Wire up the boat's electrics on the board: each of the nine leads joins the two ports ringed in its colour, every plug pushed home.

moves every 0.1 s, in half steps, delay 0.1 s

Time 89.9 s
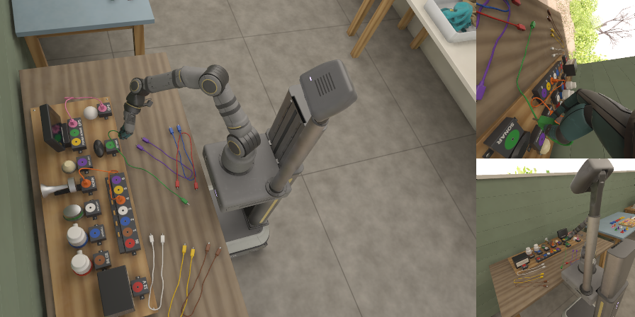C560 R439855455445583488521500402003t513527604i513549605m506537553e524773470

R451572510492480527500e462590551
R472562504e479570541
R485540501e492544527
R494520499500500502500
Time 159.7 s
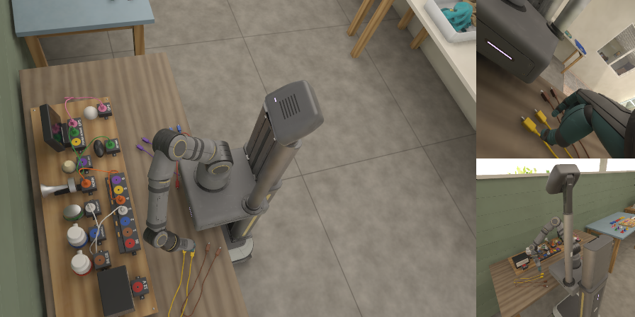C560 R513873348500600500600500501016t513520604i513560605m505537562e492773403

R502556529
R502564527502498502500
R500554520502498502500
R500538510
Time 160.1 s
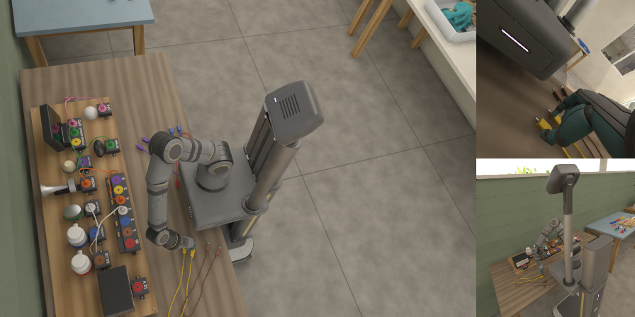C560 R514883353498600500600502502016t513520604i513560605m505537562e489776402

R499518504
hold
hold
hold
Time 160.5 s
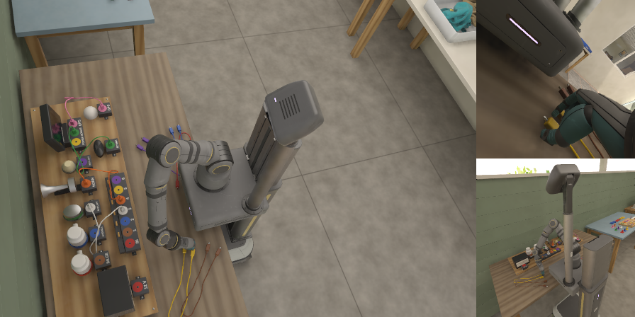C560 R514887354497600500600503502016t513520604i513560605m505537562e488779400

Rt499505500i500496500
hold
Ri500496500
Rt500504500i500496500
Rt500504500i500496500
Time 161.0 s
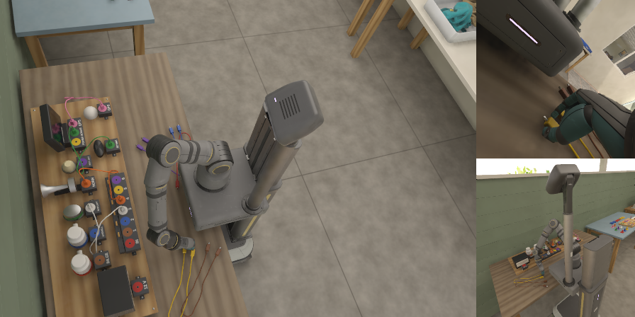C560 R514887354497600500600503502010t512524604i513556605m505537562e488779400

Rt500504500i500496500
Rt500504500i500496500
Rt500504500i500496500
Rt500504499i500496499
Rt501510497i502491497m500500498
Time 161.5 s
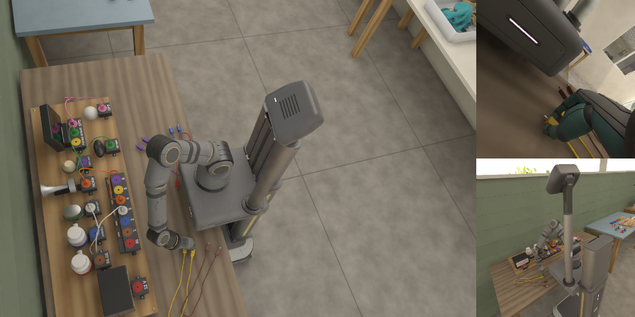C560 R514887354497600500600503502005t513527605i513553606m505537562e488779400

Rt502516494i503485494m500500497
Rt502516494i503485494
R500492502t501517494i502484494m500500497
R500478500t502516494
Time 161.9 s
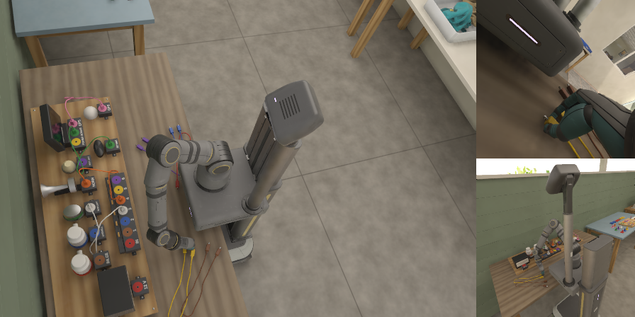C560 R514887354497600500600503502002t513529604i514551605m505537560e488779400

R513464488500510500500m500500497
R534454466500524498500
R555460444498536498500
R567474429498542498500m500500498
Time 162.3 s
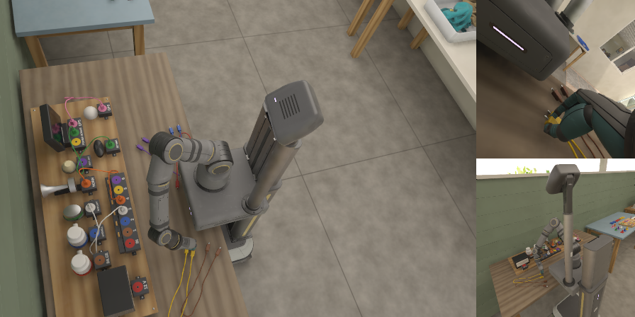C560 R516881351497600501600503496002t513529604i513551605m505537557e490775401

R574490422498544498500
R577496420498546498500e527500453
R577500420498546500500m500500498e531502450
R577500420498546500500
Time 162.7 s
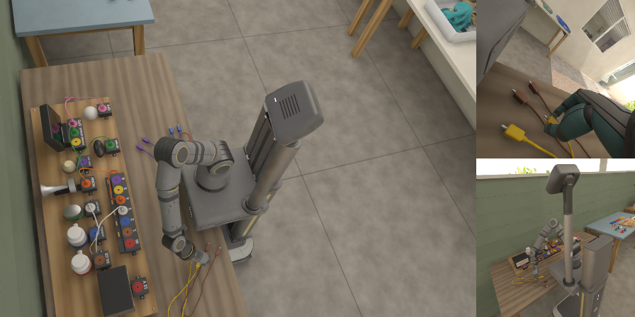C560 R529878337499600501595501469002t513529604i513551605m505537555e495774396

R577500420498544498500
R577502420498544498500
R571512425498542500500
R561526437498540500500
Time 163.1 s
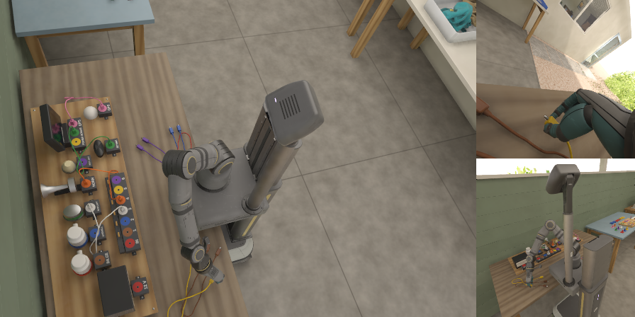C560 R544878322499600501582501443002t513529604i513551605m505537553e502775386

R542536456498530500500
R519538478498518500500
R505530495
hold
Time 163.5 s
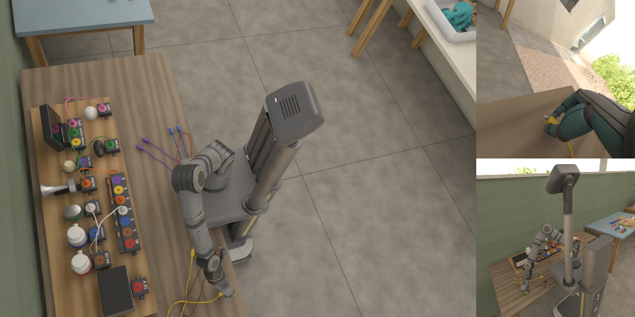C560 R553885313500600501569501428002t513529604i513551605m505537553e507780376

R500504502498500500500
hold
hold
hold
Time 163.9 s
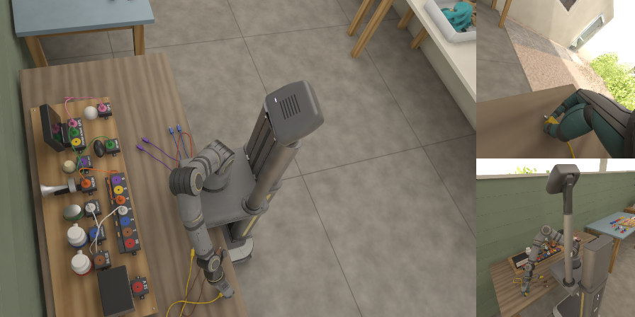C560 R553886313500600500569500428002t513529604i513551605m505537553e507781376

R498498502t501508497i502491497
R498496502t500501500i500499500
R498488502t500499500i500501500
R498472500500498498500t500499500i499502500
R498436500506494493500t500498500i500502500
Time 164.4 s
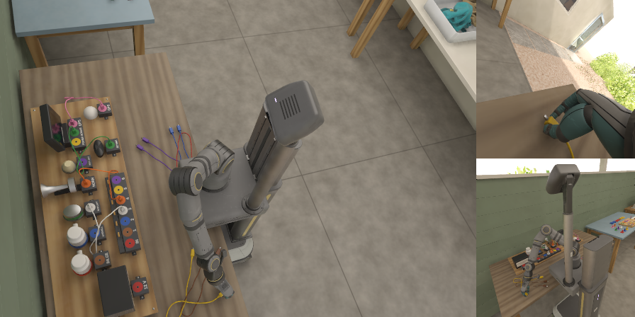C560 R553886313500600500569500428005t513528605i513553605m505537553e507780376

R496402499513486488500t500498500i500502500
R496386499520480482500t500492500i500506500m500500502
R496396499523476478500t500493500m500499506
R496432499518482483500e511490505
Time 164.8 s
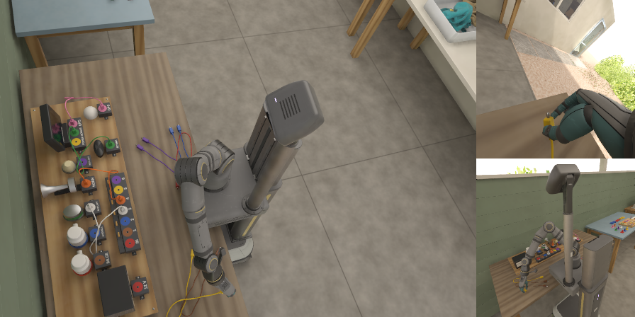C560 R553871313506600507574500433009t513525605i513556605m505537554e510773382

R496468501i500501500m500500505e508496500
Rm500500504e504500499
Rm500500502
Rm500500502
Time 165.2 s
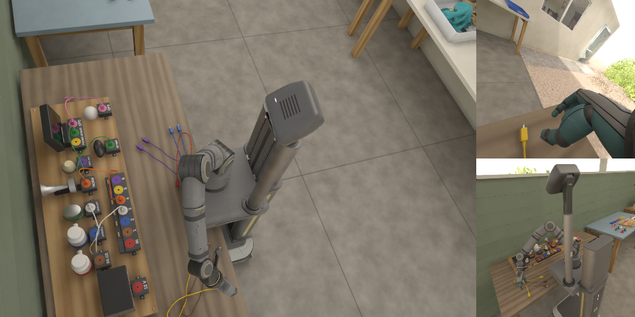C560 R553862313512598515579500439016t513519605i513560605m505536561e512772383

hold
B494505500
B483514500
B471524500
B462531501
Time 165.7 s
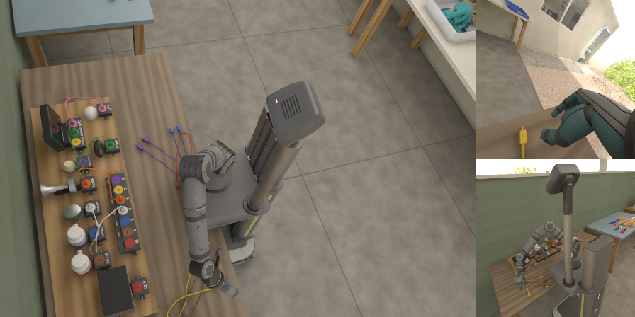C560 R555862312513598515579499439016t513519605i513560605m505536562e515772381

B458535501
B457536500
B461534500
R498498502 B468527501
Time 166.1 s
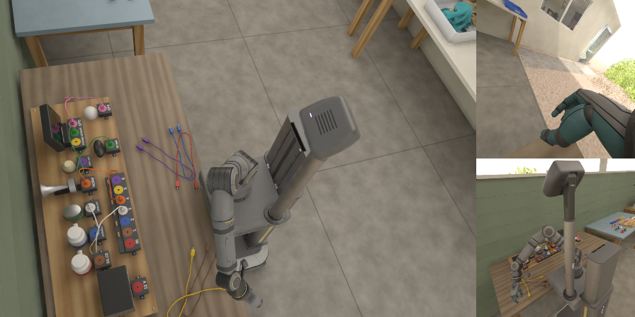C560 R581862302512598515579500439016t513519605i513560605m505536562e542772371

B478519501
B489509500
hold
hold
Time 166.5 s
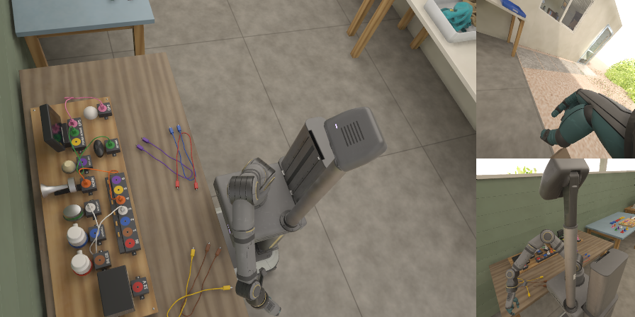C560 R591862298512598515579500439016t513519605i513560605m505536562e549772368

hold
hold
hold
hold
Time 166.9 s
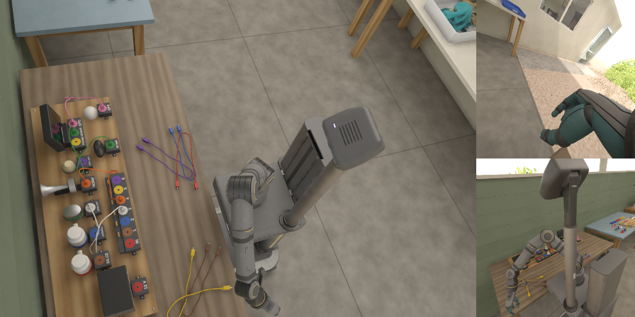C560 R590862299512598515579500439016t513519605i513560605m505536562e549772368

R479500514505496497500
R457500527510492494500
R427502543517486487500
R406502555522480484500
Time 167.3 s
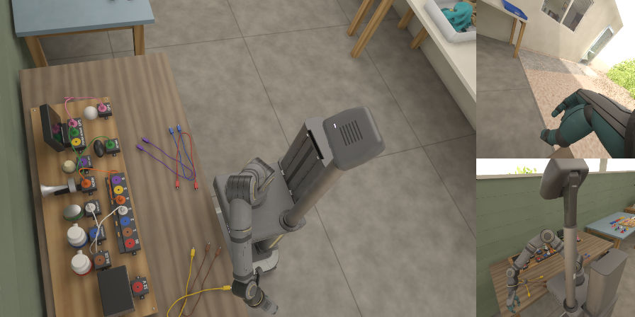C560 R586862302514597520581500442016t513519605i513560605m505536562e546773369

R394504561524478485500
R392506564526476485500
R391506566528476486500
R391504566530476486500
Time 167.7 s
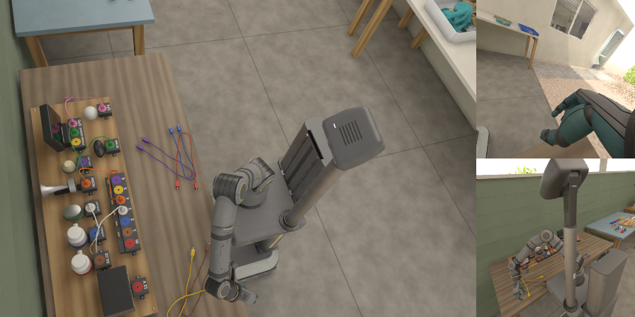C560 R567863313519591536588500453016t513519605i513560605m505536562e537778370

R391506566529476488500
R393508567529476490500
R397516569528476492500
R403526569530476492500
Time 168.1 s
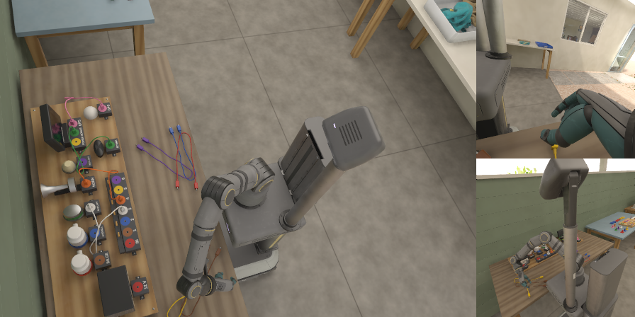C560 R550864324520583552594499465016t513519605i513559605m505536562e531784369

R422544565530478492500
R444560557526480493500
R470564545517486498500
R489554532508492500500
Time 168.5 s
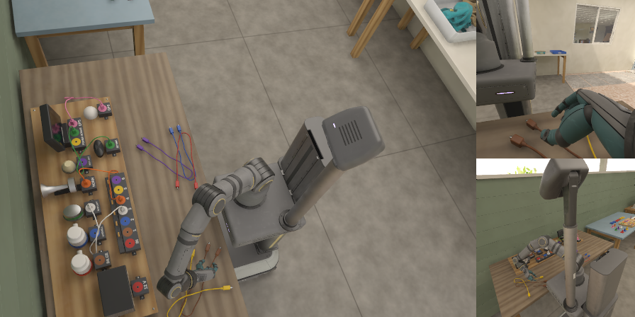C560 R535871337516571569598499478016t513519605i513559605m505536562e526795367

R500534518
hold
hold
hold
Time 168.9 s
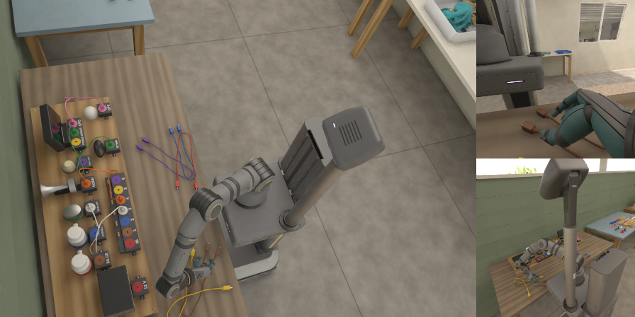C560 R533878341514568572598500482016t513519605i513559605m505536562e525799365

hold
R504488493500510500500
R512480484500522500500
R525478479500538500500
R534486483500544500500
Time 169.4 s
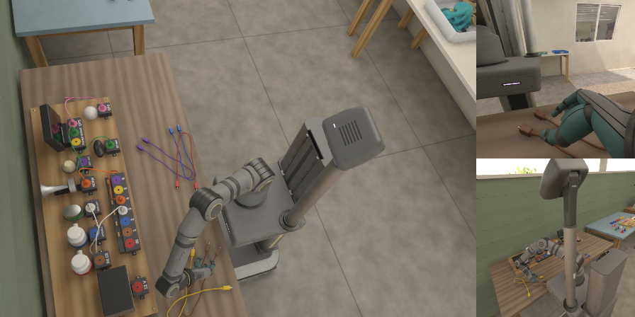C560 R534877339518568571597500476016t513519605i513559605m505536562e525798366

R531504499500534500500
R520520513
R509520514
hold
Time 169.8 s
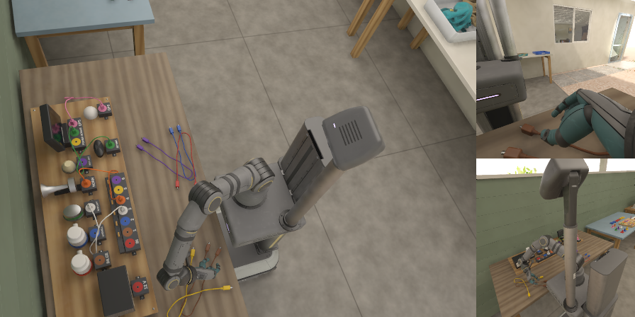C560 R540877338532568566590500456016t513519605i513559605m505536562e523795370

hold
hold
R507510516500500502500
R516520530
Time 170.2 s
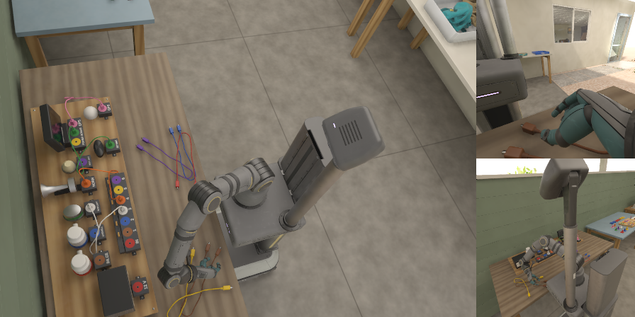C560 R541878339532568566590500456016t513519605i513559605m505536562e523795370

R521532544501498504500e503490503
R523538546
R518534539
R511524525
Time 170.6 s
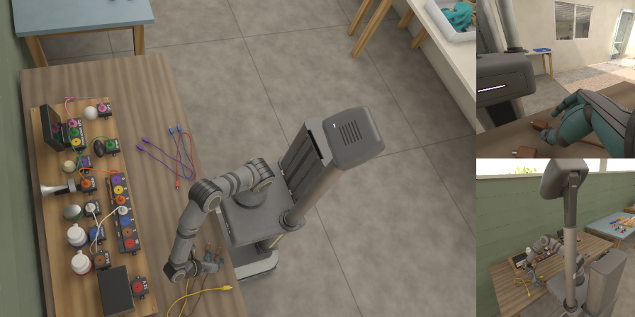C560 R545885346530568567590502457016t513519605i513559605m505536562e523794371

R505512513
hold
R500500502
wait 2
Rt500503500i500497500
Rt500505500i500495500
Rt500505500i500495500
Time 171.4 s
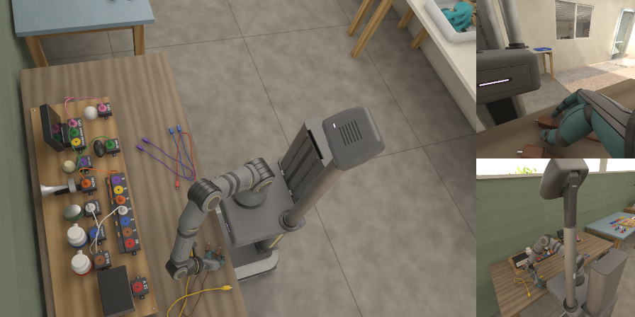C560 R546887348530568567590502457016t513520605i513559605m505536562e523794371

Rt500505500i500494500
Rt500504500i500494500
Rt500504500i500494500
Rt500505500i501494500
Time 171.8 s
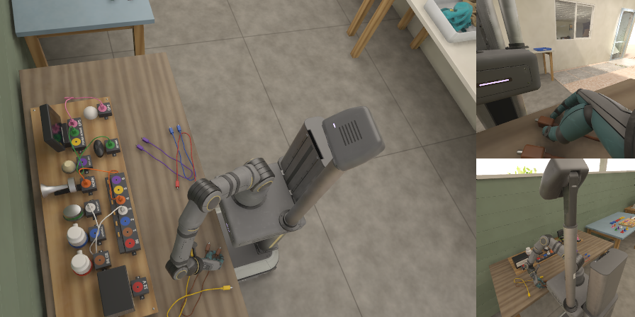C560 R546887348530568567590502457007t513525605i513553606m505536562e523794371

Rt500503499i501496499
Rt501509497i502490496m500500499
R500500502t502516494i503484493m500500497
R500498502t502517493i503484493
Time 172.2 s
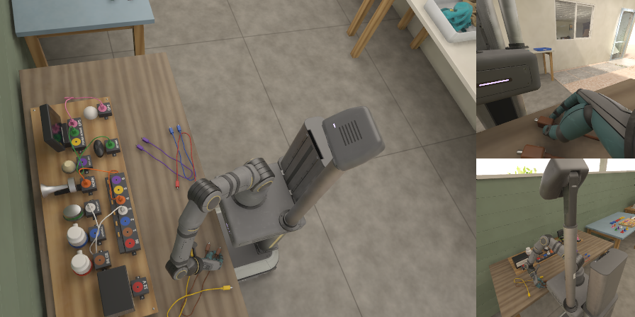C560 R546887348530568567590502457004t513526605i513550606m505536562e523794371

R500484502498500500500t501518494i502484494m500500497
R498462502496502501500t502517494m500500497
R491424504482510508500
R478396507467520517500i503483493m500500497
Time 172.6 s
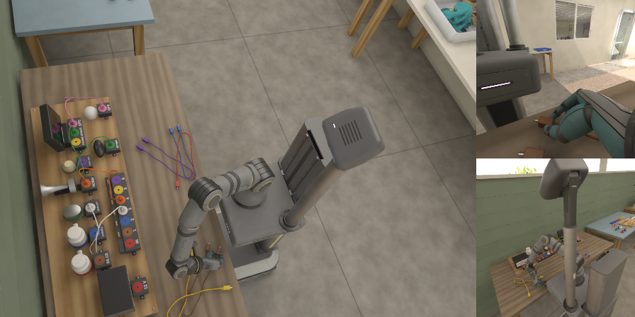C560 R546884348530569566590502456003t512528604i513550605m505536558e523792372

R451394518458526524500
R423410524457528527500
R400434527457528529500m500500498
R386452526458526532500
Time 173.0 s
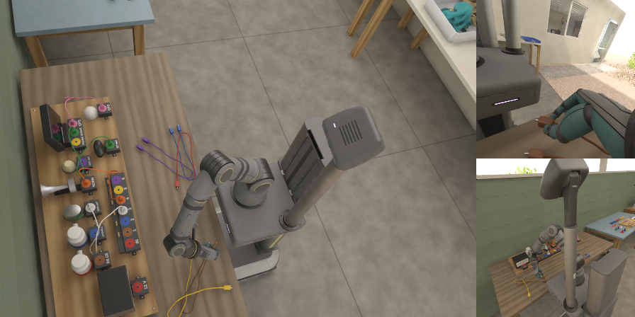C560 R535865350526588539581502441003t513528604i513550605m505536555e533769393

R381466527460526532500
R377472528462528535500m500501498
R379476529463528537500
R379478529465528539500
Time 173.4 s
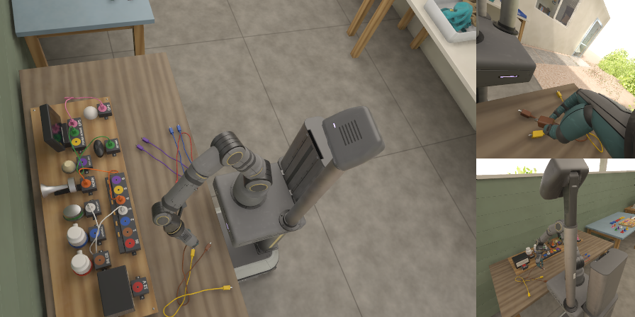C560 R516860354513598514571501429003t513528604i513550605m505537554e537765400

R379478527469526540500
R379480527470528543500
R379482527470528545500
R379488527472528545500
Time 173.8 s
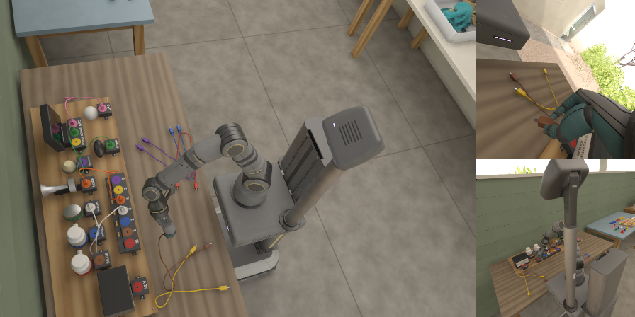C560 R493856358488599493557501418003t513528604i513550605m506538553e539763407

R382504525474526545500
R389524521478526546500
R408552517482524543500e459534538
R433574514486522538500e449552563
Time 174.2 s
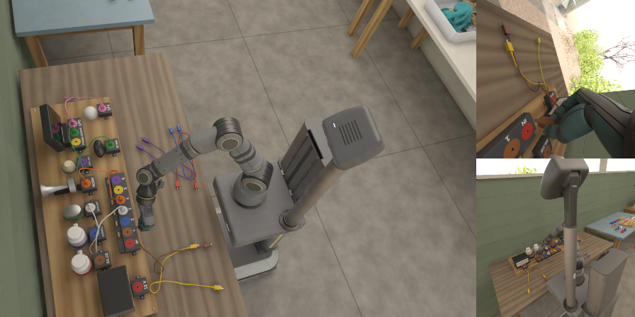C560 R467857362455587481540500408003t513528604i513549605m506538553e533768415

R461572508491514525500e452558569
R479554504e465552558
R492530498e479532530
Re491516512
